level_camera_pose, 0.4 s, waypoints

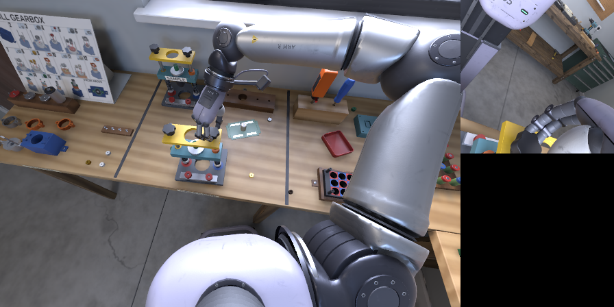R -44 383 258, 1 100 1, -60 1 -80, 26, tips 12 20 104, 20 58 106, 5 58 105, -8 36 47. Base. Head -6 63. Camera 615, 0 89 45, 100 0 0
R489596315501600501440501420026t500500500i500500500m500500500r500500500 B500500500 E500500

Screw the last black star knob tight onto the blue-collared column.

R489596314500600500401500488012t503513497i499494499m500494498r500501500 E500499
